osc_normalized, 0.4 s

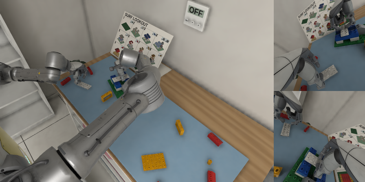R 707 136 871, 1 -2 -100, 43 90 -1, 6, tips 17 35 122, 19 66 123, 7 48 68, -11 47 60. L 552 298 857, 1 0 -100, -96 -28 0, 11, tips 16 -31 122, 18 -70 124, 7 -47 80, -11 -44 72. Base. Camera 182 -453 1585, 51 46 -73, 66 -75 0

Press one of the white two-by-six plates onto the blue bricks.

[-0.003, -0.002, 0.000, 0.000, 0.000, 0.000, 0.82, -0.007, -0.038, 0.009, -0.008, 0.044, 0.006, 0.000, -0.003, 0.016, 0.000, -0.006, 0.013, 0.000, 0.000, 0.000, 0.000, 0.000, 0.000, 0.78, 0.000, 0.000, 0.000, 0.000, 0.000, 0.000, 0.000, 0.000, 0.000, 0.000, 0.000, 0.000, 0.000, 0.000, 0.000]
